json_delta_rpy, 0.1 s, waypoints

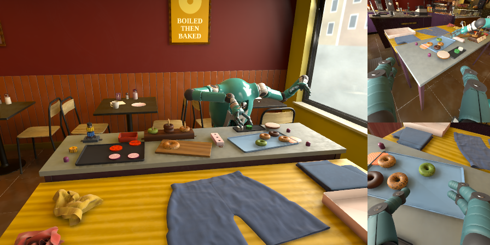R 649 -155 962, 76 25 -60, 39 -92 11, 77, tips 0 -47 146, 12 47 147, -12 46 147. L 341 435 1089, 72 -61 -32, -64 -77 1, 126, tips 0 75 145, 12 -74 147, -12 -74 147. Base. Camera 2092 -844 1514, -93 17 -33, 18 98 0

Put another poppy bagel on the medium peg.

{"right": {"position": {"x": 23.2, "y": 89.8, "z": -24.3}, "rotation": {"roll": 0.6, "pitch": -1.4, "yaw": 15.7}, "thumb": {"thumb_x": 0.0, "thumb_y": 0.2, "thumb_z": 0.0}, "index": {"index_x": 0.0, "index_y": -0.3, "index_z": 0.0}, "middle": {"middle_x": 0.0, "middle_y": -0.3, "middle_z": 0.0}}, "left": {"position": {"x": 0.1, "y": 0.0, "z": -0.3}}, "base": {"forward": 0.1, "left": -0.1, "turn_left": 0.0}}
